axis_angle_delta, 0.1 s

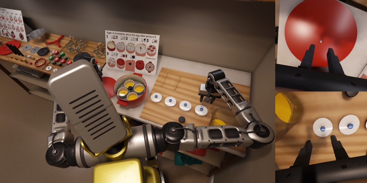R 290 -487 138, 0 0 -100, 40 92 0, 45. L 612 154 89, 0 0 -100, 90 -43 0, 30. Base. Camera -163 -129 964, 59 2 -81, -12 -99 -12

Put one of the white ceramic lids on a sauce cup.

right position: 0.4 0.4 -3.7; rotation: 0.00 0.00 1.00 3.0
left position: 0.0 0.0 0.0
base: 0.0 0.0 0.0
